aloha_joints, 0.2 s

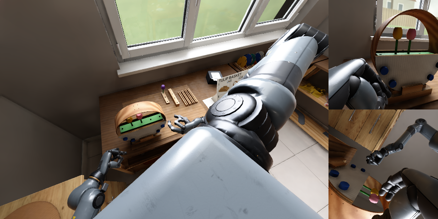R joints 43 104 -120 118 -131 -70 95, 285 -269 229, 97 20 -11, -20 98 7, 40, tips 17 19 123, 26 75 125, 6 75 124, -13 40 66. L joints -16 46 -43 125 47 -16 18, 351 29 116, -7 -71 -70, -91 33 -25, 0, tips 24 -44 81, 24 -47 124, 6 -44 75, -13 -40 67. Torso joints 737. Base. Head -41 55. Camera 103 -47 740, 43 -37 -82, -65 -76 0
[-0.276, 0.804, -0.748, 2.174, 0.825, -0.276, 0.312, 0.00, 0.024, -0.044, 0.081, 0.024, -0.047, 0.124, 0.006, -0.044, 0.075, -0.013, -0.040, 0.067, 0.753, 1.809, -2.101, 2.065, -2.292, -1.216, 1.657, 0.42, 0.017, 0.019, 0.123, 0.026, 0.075, 0.125, 0.006, 0.075, 0.124, -0.013, 0.040, 0.066, 0.737, 0.000, 0.000, 0.000, -0.713, 0.968]

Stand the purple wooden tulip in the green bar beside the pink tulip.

[-0.276, 0.803, -0.748, 2.174, 0.825, -0.277, 0.312, 0.00, 0.024, -0.044, 0.080, 0.023, -0.046, 0.124, 0.006, -0.043, 0.076, -0.013, -0.040, 0.067, 0.728, 1.787, -2.077, 1.932, -2.193, -1.291, 1.724, 0.41, 0.017, 0.019, 0.123, 0.026, 0.075, 0.124, 0.006, 0.075, 0.124, -0.013, 0.040, 0.066, 0.737, 0.000, 0.000, 0.000, -0.711, 0.968]
